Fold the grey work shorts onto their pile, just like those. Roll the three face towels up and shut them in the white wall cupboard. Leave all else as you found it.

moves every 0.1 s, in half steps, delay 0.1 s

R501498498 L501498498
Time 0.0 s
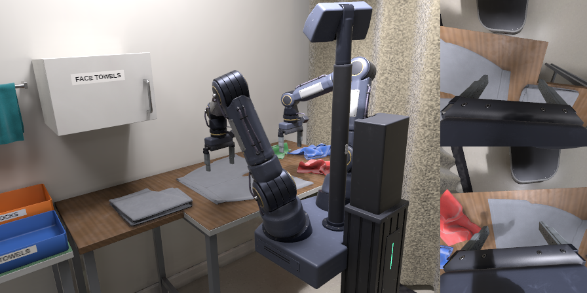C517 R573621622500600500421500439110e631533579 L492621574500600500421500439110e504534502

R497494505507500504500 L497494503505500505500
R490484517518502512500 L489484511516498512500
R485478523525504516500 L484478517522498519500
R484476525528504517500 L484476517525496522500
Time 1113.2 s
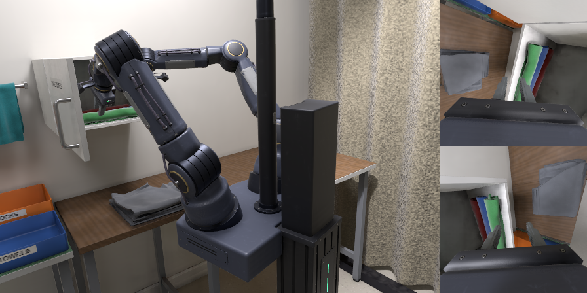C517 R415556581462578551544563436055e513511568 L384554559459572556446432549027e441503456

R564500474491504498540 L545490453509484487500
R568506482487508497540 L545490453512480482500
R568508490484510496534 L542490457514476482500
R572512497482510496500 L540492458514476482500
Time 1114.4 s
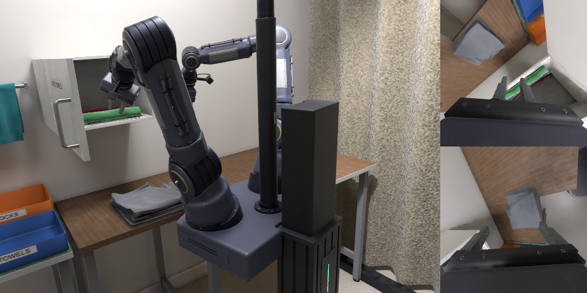C517 R460566581474592530534538414109e553501564 L408550533459572556412454495027e464500429

R572524505486510495500 L535496453513478480500
R572528505488510493500 L533496452515478479500
R572530507488510493500 L532496450517478477500
R571530508488512493500 L532496450517478477500
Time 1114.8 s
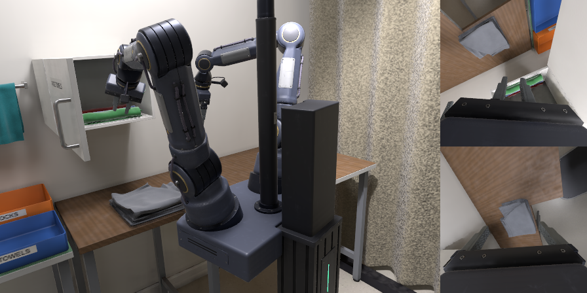C517 R474572582479595523528528408109e562500557 L414549524461572558408469476027e474503421

R571534510486512493500 L533498447515478477500
R571534508486510493500 L531498448515478477500
R569534508488510495500 L528496449515478479500
R565534509488510495500 L526498450515480479500
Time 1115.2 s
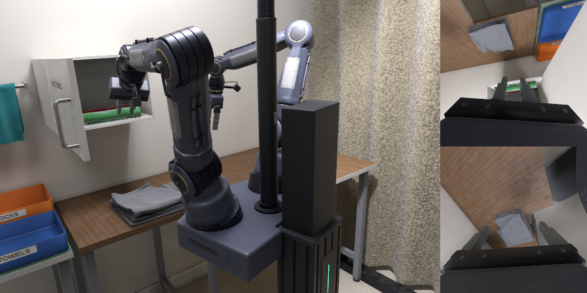C517 R488579584485598515522518404109e568499550 L421549513463571560410487459027e484508412

R543524505 L518498466509486487500
hold
L500500500499500498500
hold
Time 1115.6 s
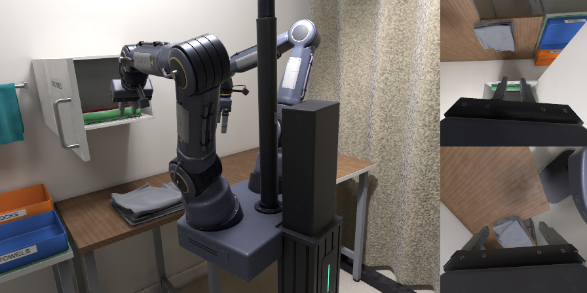C517 R494582585486598512520515403109e569499548 L423549509463571560412494453027e488510409

R500498500
hold
hold
R498500501
hold
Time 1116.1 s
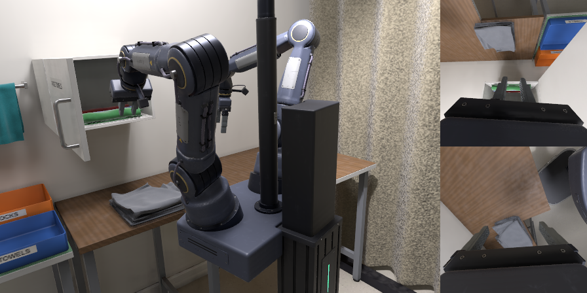C517 R494582585487598512520515403109e569499548 L423549509464571560412495453027e488510409

R498500501
hold
hold
hold
B497502499
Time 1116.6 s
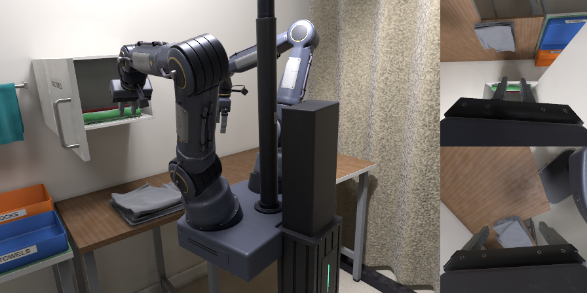C517 R493582586487598512520515403109e569499548 L423549509464571560412494453027e488510409

B489509494
B477519487
B467529481
B459535477
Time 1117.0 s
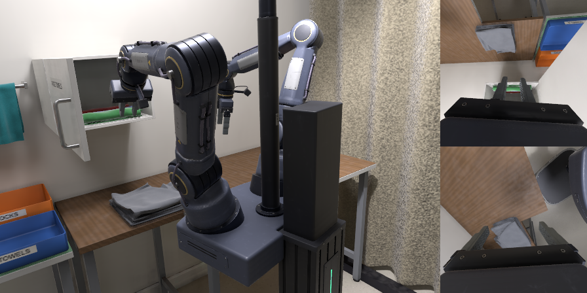C517 R498582576487598512517514402109e572499536 L425549502465571561410494456027e487511399

B455539474
B455538474
B461534477
B468528481
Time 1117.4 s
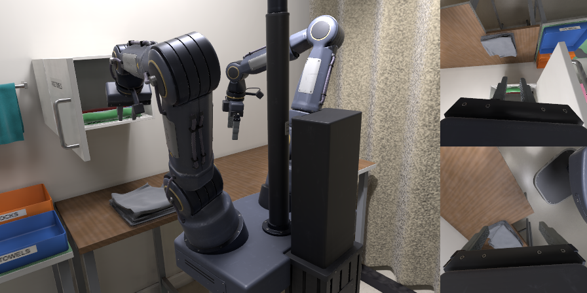C517 R507582553488598514510515402109e578499509 L429549484470571564407495463027e483510379

B477520486
B488509494
hold
hold
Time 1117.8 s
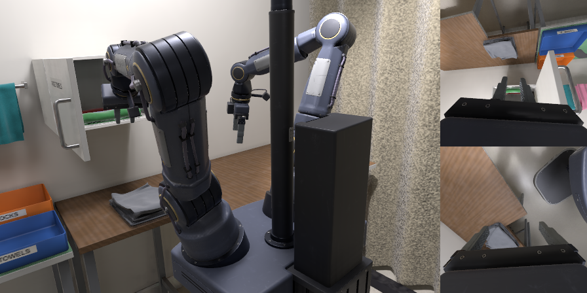C517 R510582546488598514507515401109e580499500 L430549479472571565407495465027e482510372

hold
hold
hold
hold
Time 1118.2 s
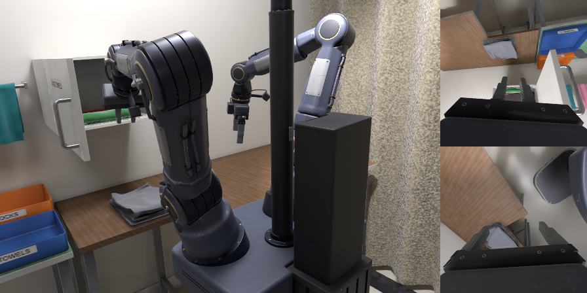C517 R509582546488598514507515401109e580499500 L430549479472571565407494465027e482510372

hold
L481498484502504499500
L461498469504506499500
L448498462506508498500
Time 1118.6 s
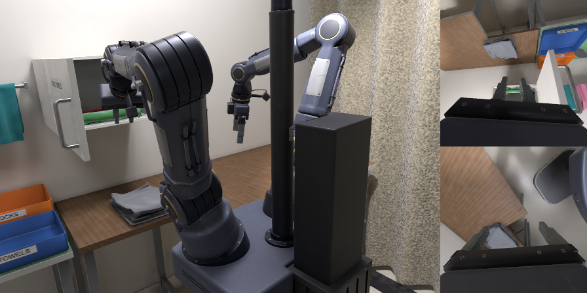C517 R510582546488598514507515401109e580499500 L426548477473570566406495467027e481512370

L451498466506508498500
L453498465506510498500
L454498467506508500500
L454500469506508500500
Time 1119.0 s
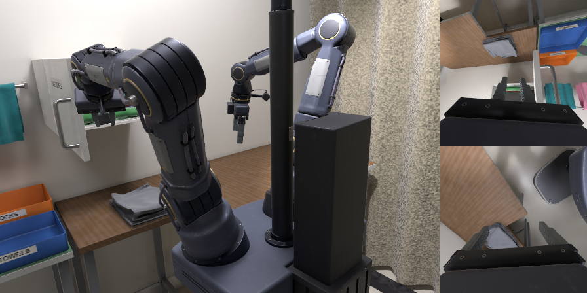C517 R509582546488598514507515401109e580499500 L416548470478567571404498473027e478514367

L456498468506508498500
L459498470506508498500
L459498472506508498500
L459498472506510500500
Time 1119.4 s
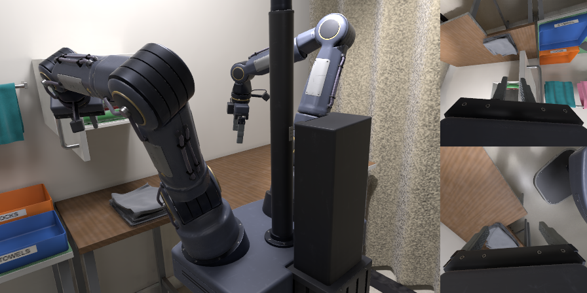C517 R509582546488598514507515401109e580499500 L407548463484564575402500479027e473515366

L460498476506510500500
L458500482506512500500
L454504492508516500500
L451506501511518501500
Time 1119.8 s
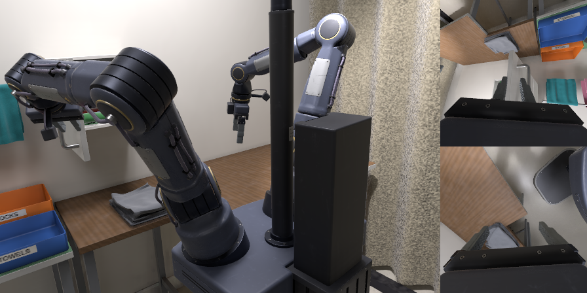C517 R509582546488598514507515401109e580499500 L398548459491560580401501489027e466516366

L448508508511516501500
L445508513509516502500
L446508515509516502500
L467506509506510500500
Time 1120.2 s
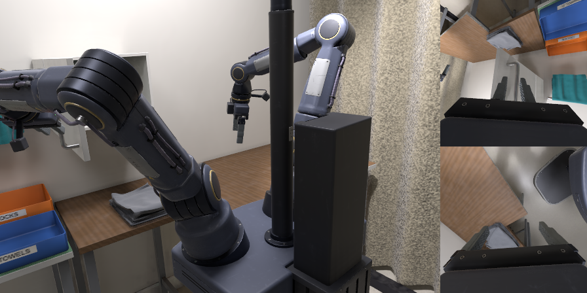C517 R509582546488598514507515401109e580499500 L387550462501554584400500501027e453516371

L488502503
hold
hold
L502500499
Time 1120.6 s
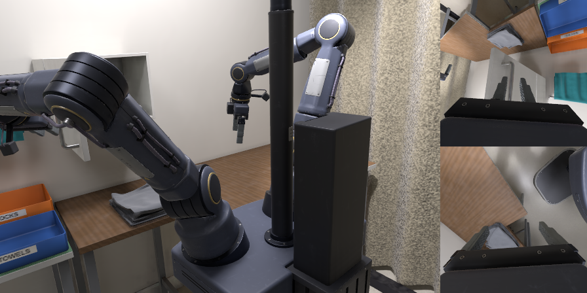C517 R509582546488598514507515401109e580499500 L385551462502553585400500503027e450516371

hold
L502500506
L503498520
L506500529
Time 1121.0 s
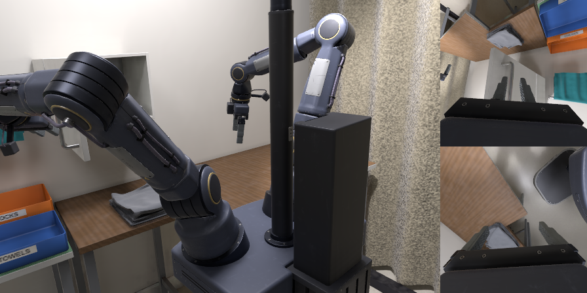C517 R509582546488598514507515401109e580499500 L385551464502553585400500502027e450516372

L507500535
L505500534
L505500534
L505500534
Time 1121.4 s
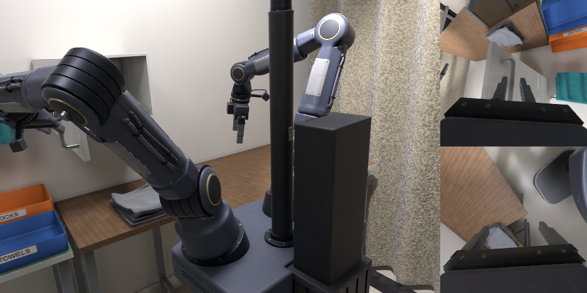C517 R509582546488598514507515401109e580499500 L385551471502553585400500502027e448515376

L507500533
L505500526
hold
hold
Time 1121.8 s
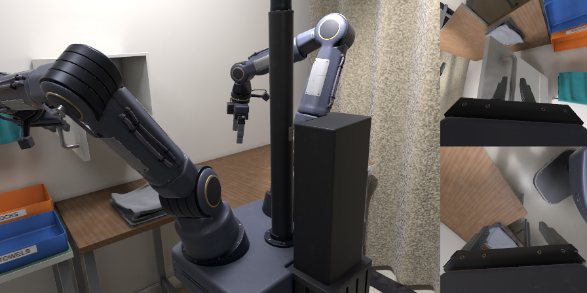C517 R509582546488598514507515401109e580499500 L386551476502553585400500502027e446513378

L502498499
L502498499501500502495
hold
hold
hold
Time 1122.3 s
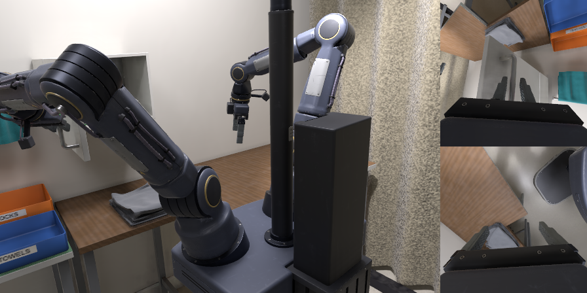C517 R509582546488598514507515401109e580499500 L386551476502553585400500502022e446513378

L502498499500500500495
hold
L502498499500500500495
hold
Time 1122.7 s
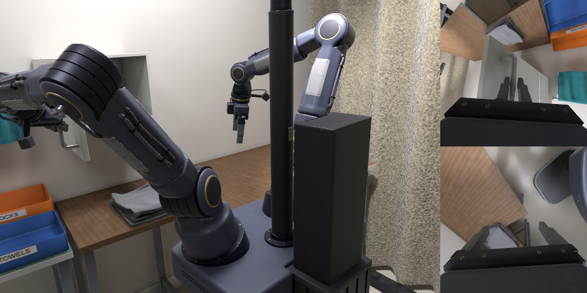C517 R509582546488598514507515401109e580499500 L386551476502553585400500502012e446513378

L504498499500500500497
hold
L504498499500500500497
L502498499500500500497
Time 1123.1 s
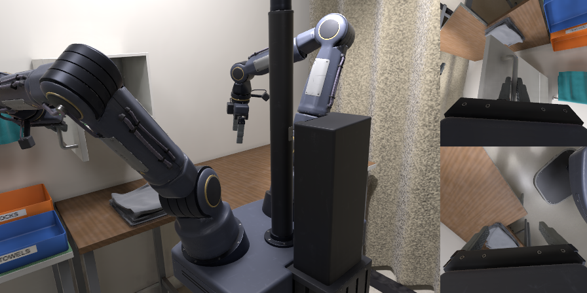C517 R509582546488598514507515401109e580499500 L386551476502553585400500502012e446513378

L502498499500500500497
L502498499500500500497
L502498499500500500497
L502498499500500500497
L502498499500500500497
L502498499500500500497
L502498499500500500497
L502498499500500500497
L502498499500500500497
L502498499500500500497
L504498499500500500497
L504498499500500500497
L504498499500500500505
L512498505
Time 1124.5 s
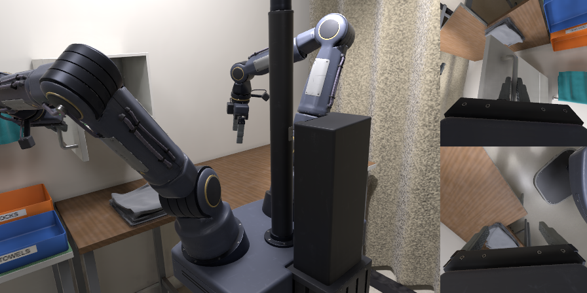C517 R509582546488598514507515401109e580499500 L386551476502553585400500502012e446513378

L528498513
L541498522499502498500
L546498525
L545498527
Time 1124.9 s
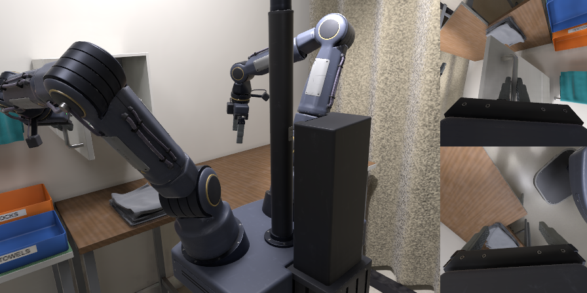C517 R509582546488598514507515401109e580499500 L391551479502553585400500503012e449512378

L543498528
L541498528
L541498528
L541498530
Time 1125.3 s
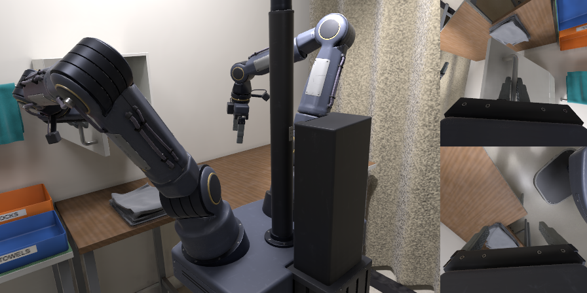C517 R509582546488598514507515401109e580499500 L400551485502553585400500503012e451511378

L539498531
L540498533
L537498531
L536498534
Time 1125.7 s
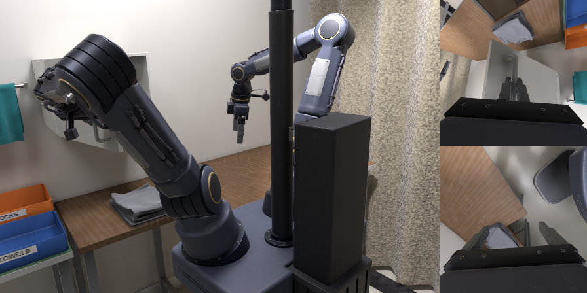C517 R509582546488598514507515401109e580499500 L407551492502553585400500503012e452510380

L536498534
L528498528
L516498514
hold
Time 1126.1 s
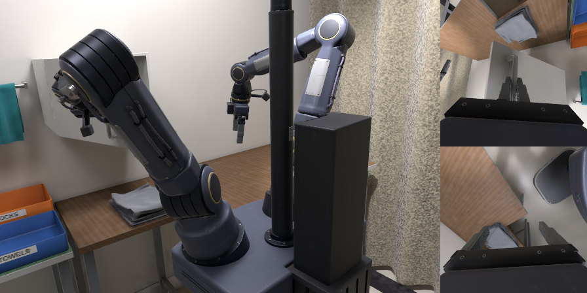C517 R509582546488598514507515401109e580499500 L413551498502553584400500503012e452508383

hold
L514498513
L526498528502498499500
L534498541
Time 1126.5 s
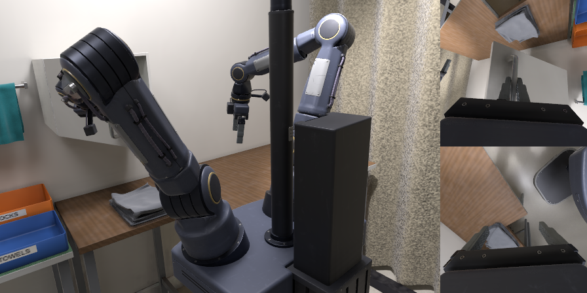C517 R509582546488598514507515401109e580499500 L415551501502553585400500502012e452507384

L531498539
L529498540
L529498540
L527498540
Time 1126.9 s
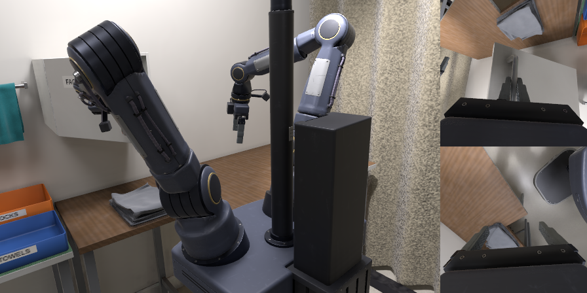C517 R509582546488598514507515401109e580499500 L421551510501553585400500502012e453504391

L526498543500500500500
L524498541
L524498541
L522498544500500500500
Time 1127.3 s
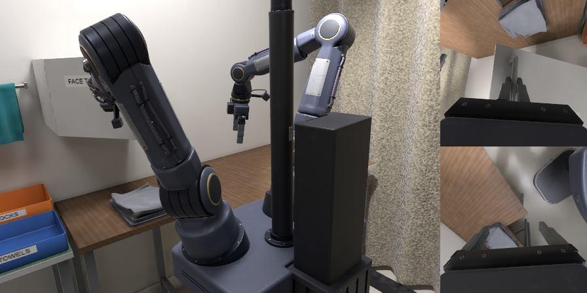C517 R509582546488598514507515401109e580499500 L426551519501553585400500501012e455501399

L523498546500498500500
L520498544
L518498543
L516498543
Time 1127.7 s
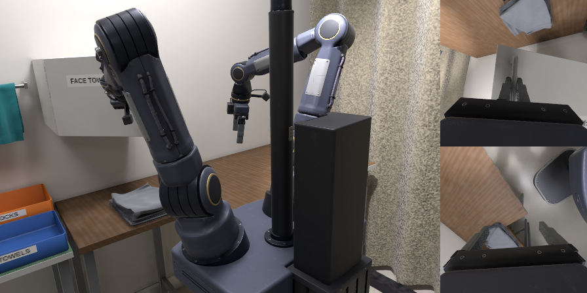C517 R509582547488598514507515401109e580499500 L430551529500553585400500500012e458498410

L516498545
L515498546502498499500
L515498546
L512498544
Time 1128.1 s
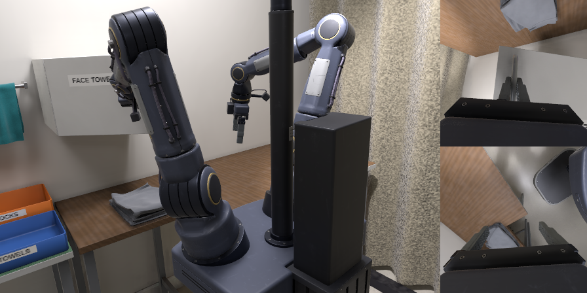C517 R509582547488598514507515401109e580499500 L432551539499553585400500499012e461496420

L511498541
L507498525
hold
hold
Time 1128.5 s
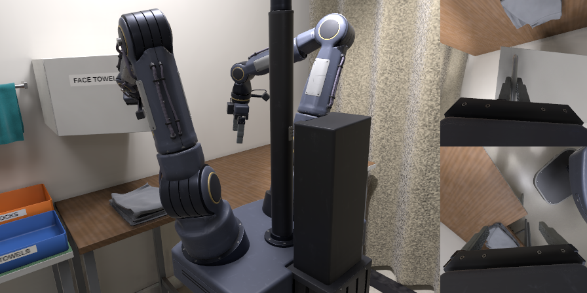C517 R509582547488598514507515401109e580499500 L433551545499553585400500499012e462496426

hold
L504498515498498501500e515500523
L505498534e520500542
L506498546
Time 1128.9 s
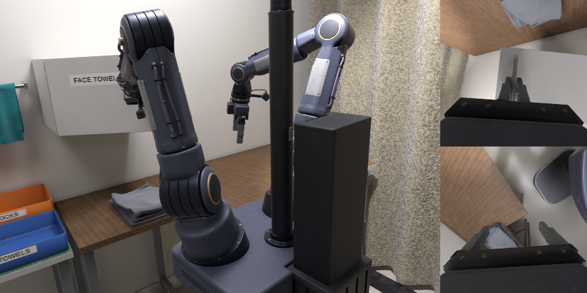C517 R509582546488598514507515401109e580499500 L433551548498553585400500498012e464496430

L506498544500498500500
L504498545
L502498545500498500500
L501498543500498500500
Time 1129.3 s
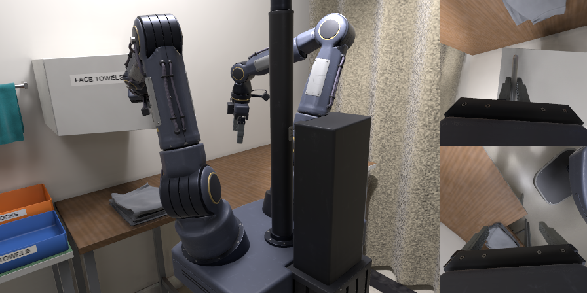C517 R509582547488598514507515401109e580499500 L434551558497554584400500497012e466497440

L499498542
L499498542502498501500
L497498544
L497498542500498500500
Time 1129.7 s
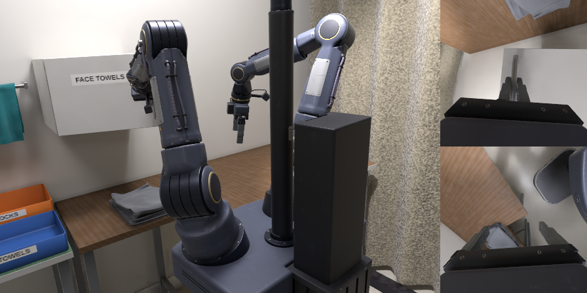C517 R509582547488598514507515401109e580499500 L433551568496553585400500495012e467500449

L495498543
L495498543500498500500
L493498543
L491498542501498502500
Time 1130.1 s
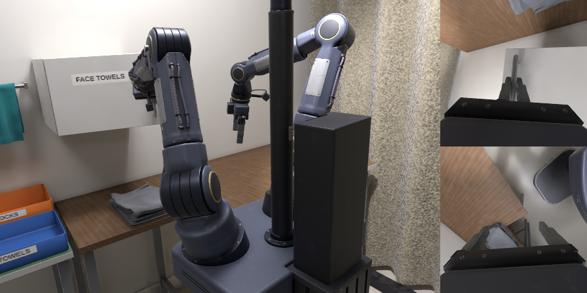C517 R509582547488598514507515401109e580499500 L431551577494554584400500493012e468504458

L491498542501498502500e507526548
L489498542e507528548
L489498542500498500500
L486498541
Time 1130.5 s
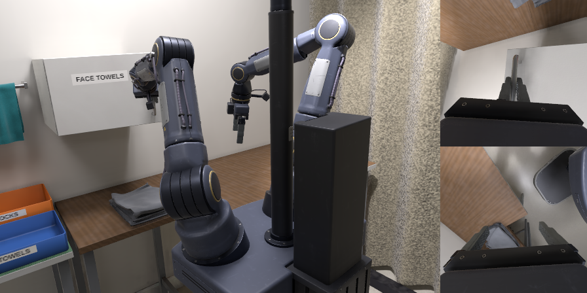C517 R509582547488598514507515401109e580499500 L428551586493553584400500491012e469509468

L487498537501498502500
L492498523
hold
hold
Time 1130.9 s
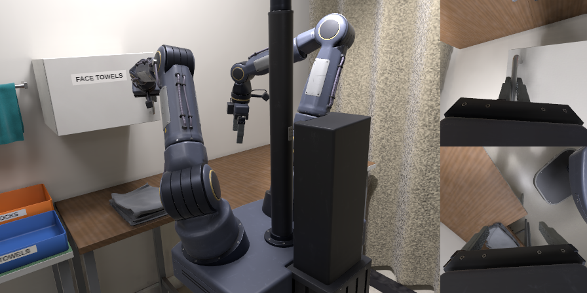C517 R509582547488598514507515401109e580499500 L426551592492553584400500490012e468513473

L503498497
hold
L502498501
L501498504
L499498504
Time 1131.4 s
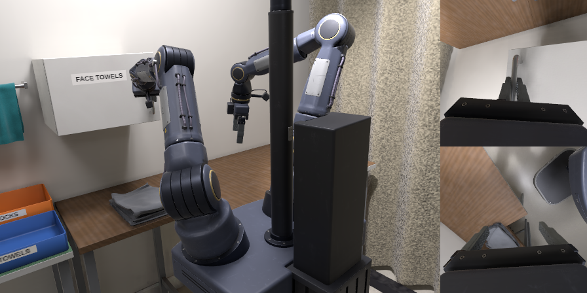C517 R509582547488598514507515401109e580499500 L426551592492553584400500490012e468514474

L500498506
L500498506
L499498504
L499498504
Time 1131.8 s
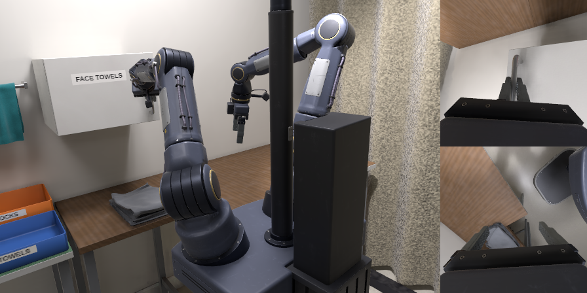C517 R509582547488598514507515401109e580499500 L425551594492553584400500490012e467515475

L499498504501500502500
L499498504
L499498504
L497498505
